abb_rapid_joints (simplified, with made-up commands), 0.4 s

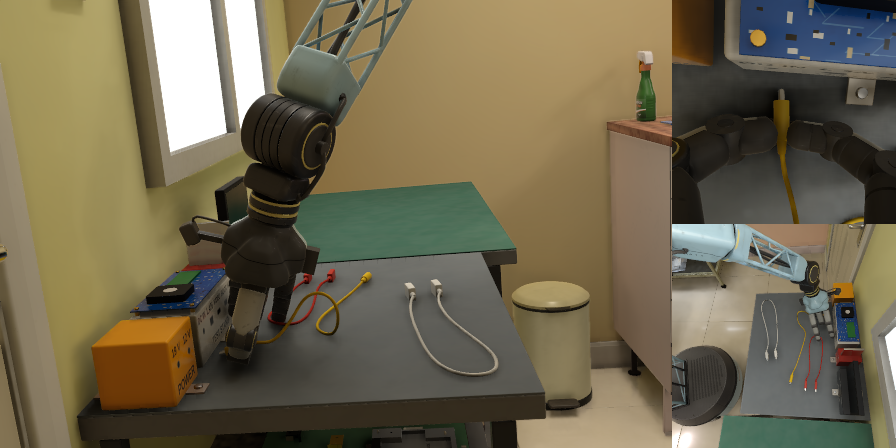R joints 14 77 21 68 117 -32 -31, 942 -76 809, 28 -18 -94, -30 -95 9, 5, tips 0 -17 157, 30 107 170, 0 11 159, -30 112 167. Torso joints 679. Camera 1006 782 1126, -22 -96 -20, -97 24 -10
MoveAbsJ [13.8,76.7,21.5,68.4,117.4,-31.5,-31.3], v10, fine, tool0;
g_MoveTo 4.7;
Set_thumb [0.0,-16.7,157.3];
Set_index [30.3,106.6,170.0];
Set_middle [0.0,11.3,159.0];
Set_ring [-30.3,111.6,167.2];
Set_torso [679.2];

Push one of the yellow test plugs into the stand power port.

MoveAbsJ [11.5,75.8,18.9,69.2,115.7,-31.5,-28.0], v30, fine, tool0;
g_MoveTo 0.0;
Set_thumb [0.0,-2.7,150.1];
Set_index [30.3,96.2,175.5];
Set_middle [0.0,-9.5,146.6];
Set_ring [-30.3,103.6,172.2];
